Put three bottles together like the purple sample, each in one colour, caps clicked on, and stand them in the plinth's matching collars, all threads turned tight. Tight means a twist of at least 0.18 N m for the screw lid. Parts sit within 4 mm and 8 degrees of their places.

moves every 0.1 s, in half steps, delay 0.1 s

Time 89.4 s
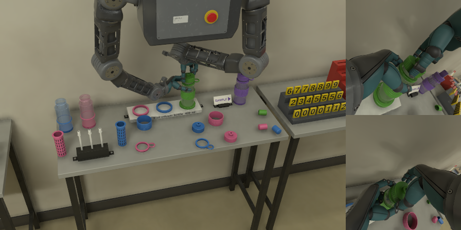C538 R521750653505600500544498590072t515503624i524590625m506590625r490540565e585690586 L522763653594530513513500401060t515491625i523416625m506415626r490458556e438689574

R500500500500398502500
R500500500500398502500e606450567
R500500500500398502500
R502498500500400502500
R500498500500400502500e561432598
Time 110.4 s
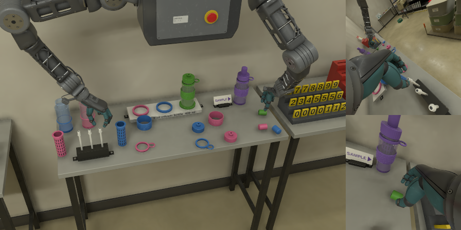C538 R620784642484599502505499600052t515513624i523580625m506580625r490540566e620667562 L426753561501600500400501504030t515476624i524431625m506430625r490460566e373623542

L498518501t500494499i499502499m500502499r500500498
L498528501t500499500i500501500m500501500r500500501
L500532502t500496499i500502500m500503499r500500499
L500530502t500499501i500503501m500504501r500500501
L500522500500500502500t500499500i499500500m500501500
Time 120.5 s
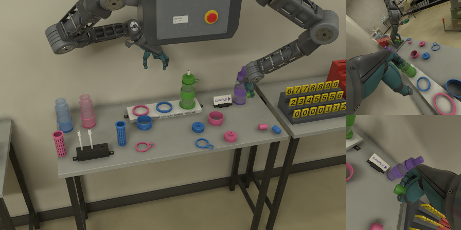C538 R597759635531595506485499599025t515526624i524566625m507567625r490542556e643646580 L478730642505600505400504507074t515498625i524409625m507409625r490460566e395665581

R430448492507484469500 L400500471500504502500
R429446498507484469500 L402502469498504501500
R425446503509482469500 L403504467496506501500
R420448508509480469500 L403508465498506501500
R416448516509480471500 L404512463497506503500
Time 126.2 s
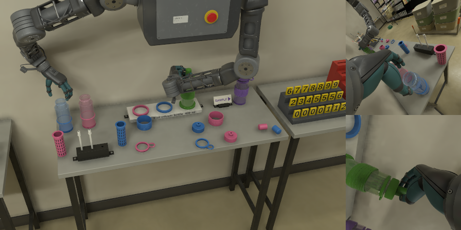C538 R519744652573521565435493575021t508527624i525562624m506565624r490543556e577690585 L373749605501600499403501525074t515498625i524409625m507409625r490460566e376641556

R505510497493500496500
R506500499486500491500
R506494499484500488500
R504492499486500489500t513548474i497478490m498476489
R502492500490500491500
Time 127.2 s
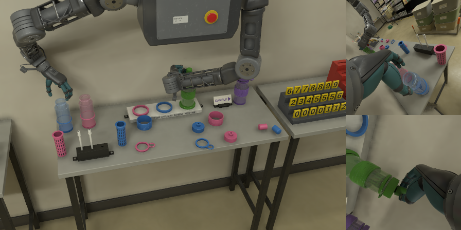C538 R519743652574521563434505575021t511527624i522563625m510564625r490543556e579690584 L373749604501600499403501525074t515498625i524409625m507409625r490460566e376641556

R500502500t502514496i500494498m498494498
R500506500t500499500i500501500m501501500
Rt500497500i499503500m502503500
Rt500496500i499505500m502504500
Rt503490500i500513500m500511500r500498504
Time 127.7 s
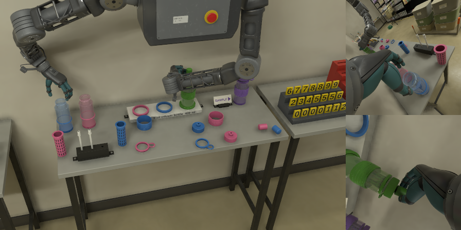C538 R519744652574521563434505575027t511524624i522565625m510566625r490543556e579690584 L373749604501600499403501525074t515498625i524409625m507409625r490460566e376641556

Rt504492500i501509500m498508500r500497506
Rt503496500r500497507
Rt502501500r500499506
Ri501500500m498500500r500501504
R499498498
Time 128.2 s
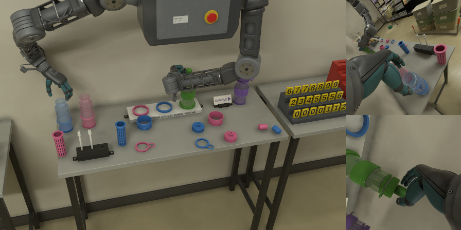C538 R519744652574521563434505575043t515517624i523575625m508576625r490539564e579690584 L373749604501600499403501525074t515498625i524409625m507409625r490460566e376641556

R491488494r500501501
R484474488500500502500t500505500i500496500m500495500r500500501e500500498
R476454480496502507500e502498490
R474440478491504512500t500505500i500496500m500495500
R481446483485506519500t500504500i500496500m500495500
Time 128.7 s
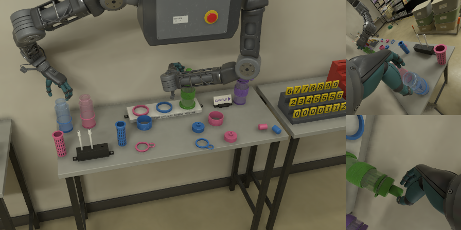C538 R516738649574524563435504576036t515521624i524572625m507572625r490540566e579690583 L373749604501600499403501525074t515498625i524409625m507409625r490460566e376641556

R493460494480508526500t500504500i500496500m500495500
R503470503479508530500t500504500i500496500m500495500
R507476506479508530500t500504500i500496500m500495500
R508480508481508530500t500504500i500496500m500495500
R510482509481508530500t500504500i500496500m500495500
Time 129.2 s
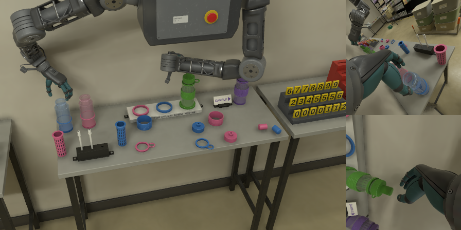C538 R515728647569552551439503579024t515527624i524566625m507565625r490540566e582689577 L373749604501600499403501525074t515498625i524409625m507409625r490460566e376641556

R512486509481508530500t500504500i500496500m500495500
R514490511480506532500t500504500i500496500m500495500
R513494513482506533500t500504500i500496500m500495500
R515496514482506533500t500505500i500496500m500495500
R514498511480506532500t500505500i500496500m500495500
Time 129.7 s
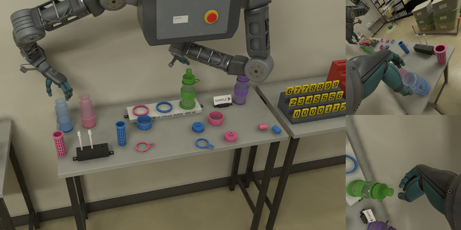C538 R517726649552578534444501583010t515533624i524560625m507557625r490540566e589687574 L373749604501600499403501525074t515498625i524409625m507409625r490460566e376641556

R514502511481506530500t500505500i500496500m500495500e529492500
R512504511482506533500t500505500i500495500e530492503
R510506510484506533500t500505500i500495500e531490499
R511510507482506533500t500504500i500495500e530490497
R511512507482506533500t500506498i499497499m499497499r500500499e531488499
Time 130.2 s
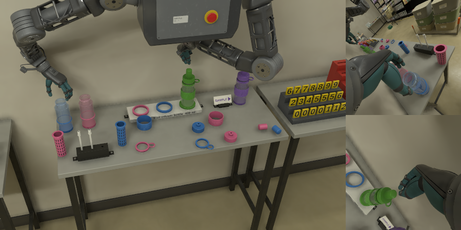C538 R520728652527595516448500586000t516540625i524553625m507551625r490540566e596685574 L373749604501600499403501525074t515498625i524409625m507409625r490460566e376641556

R510518509485506531500t501514494i498494497m499493496r500500497
R509524506487506528500t501515494i498494497
R505530503492504519500t500505499i500498500m500498499r500500497
R503530503496502509500t500502500i500499500r500500497
R500528500t500503499r500500497
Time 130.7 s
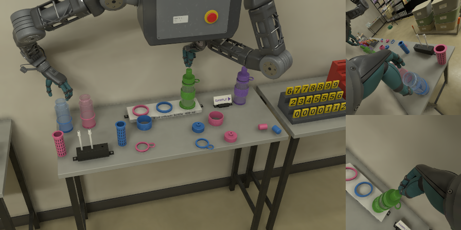C538 R521735653501600502453499588000t516543624i524552625m506550625r490540562e604682574 L373749604501600499403501525074t515498625i524409625m507409625r490460566e376641556

R500524500m500498499r500501498
R503530497t501511496i498495498m499495497
R503536497t502519492i497491496m499491495r500501499
R504538493t502521491i497489495m499490494r500501498
R506536491
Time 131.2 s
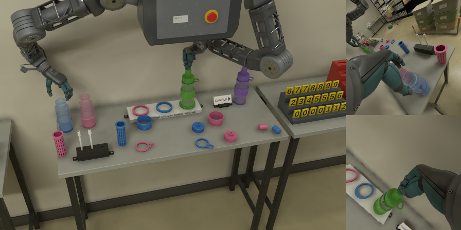C538 R520736654499600502453497588000t515545623i523553626m506550625r490541560e603682574 L373750605501600499403501525074t515498625i524409625m507409625r490460566e376641557

R506528491r500501498
R506518493t502519491i497489495m498491495r500501498
R506506493t501508496i499498498m499498498r500500501
R503496495t499488501i502514501m499515501r500499505
R500494498t499473501i503523501m500522501
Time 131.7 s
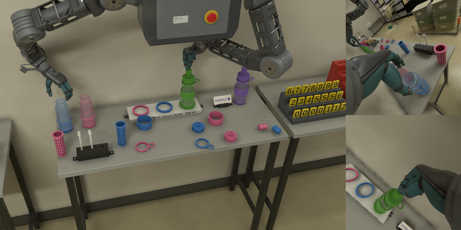C538 R521736653500600501453499588000t516545623i523552625m508549624r490543557e604682573 L373750604501600499403501525074t515498625i524409625m507409625r490460566e376641556

Rt498472502i501518500m501521501r500499506
R500498500i499513499m499516500r500499505
hold
hold
hold
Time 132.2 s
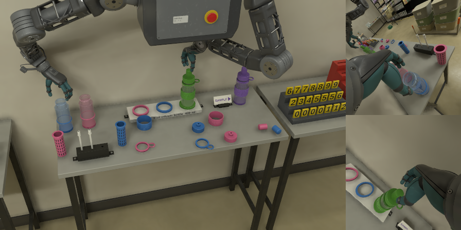C538 R521735653500600501453499588044t515517625i524576625m507576625r490541566e603682573 L373749604501600499403501525074t515498625i524409625m507409625r490460566e376641556

hold
hold
R499514504
R499528506t500507499i500496500m500496500
R499532504
R500528502t500506500i500496500m500496500
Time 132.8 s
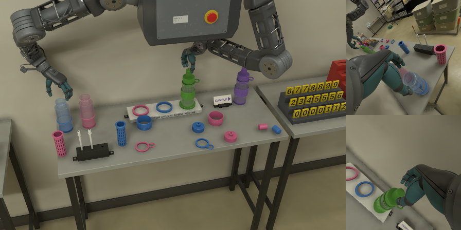C538 R521738653500600501453499588044t515517625i524576625m506577625r490541566e603682574 L373749604501600499403501525074t515498625i524409625m507409625r490460566e376641556

R500518500t500503500i500496500m500496500
R500506500t500503500i500496500m500496500
Rt500504500i500496500m500496500
Ri500496500m500496500
Rt500504500i500496500m500496500
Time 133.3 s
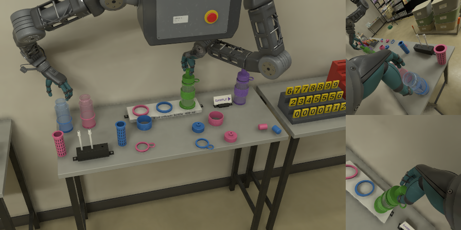C538 R521742653500600501453499588031t515524624i524570625m506570625r490541566e602683574 L373749604501600499403501525074t515498625i524409625m507409625r490460566e376641556

Rt500504500i500496500m500496500
Rt500499500i500496500m500496500
Ri500496500m500501500
Rt501509498i499498500m500497499r500500499
Rt502520495i499496499m500494498r500500497
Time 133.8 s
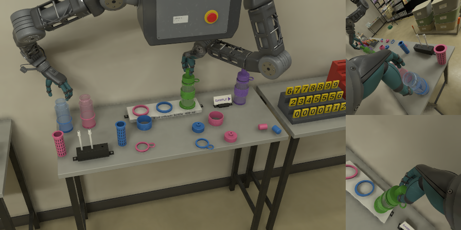C538 R521742653500600501453499588026t515524625i524564625m506566625r490541566e602683574 L373749604501600499403501525074t515498625i524409625m507409625r490460566e376641556

R500496500t502522494i499494498m500491497
R500494500i499492497r500500497
R500494502t501519494i498489497m499489496r500500497
Rt501520494
Rm499489496r500500497
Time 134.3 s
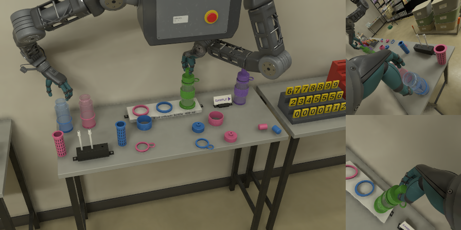C538 R521741653500600501453499588022t515529624i524565625m506566625r490541562e602682574 L373749604501600499403501525074t515498625i524409625m507409625r490460566e376641556

hold
Rt502522493r500501497
R500500500t501517495i499492498m500492497 L500502500t500496500i500505500m500505500
R500504500t500506499i500497499m500497499r500500501 L500510500
R500508500t500499500i500501500m500501500 L502522500t500496500i500505500m500505500
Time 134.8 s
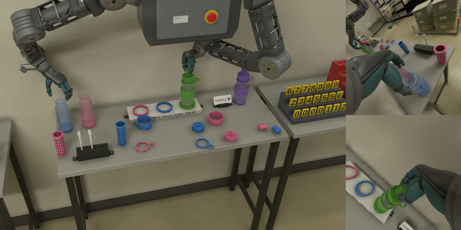C538 R521741653500600501453499588022t515529624i524565626m506565625r490542558e602683574 L373750604501600499403501525072t515497625i524410625m507410625r490460566e376641556

R500506500t500497500i500503500m500503500 L502536500t500496500i500503500m500503500
Rt500495500i500505500m500505500 L502544500t500501500i500501500m500501500
Rt500491500i500510500m500510500r500499503 L500538500t500495500i499503500m500503500r500500499
Rt500491500i500508500m500507500r500499505 L500526500t500496500i500505500m500505500r500501500
Rm501504500 L498514500i500505500m500505500
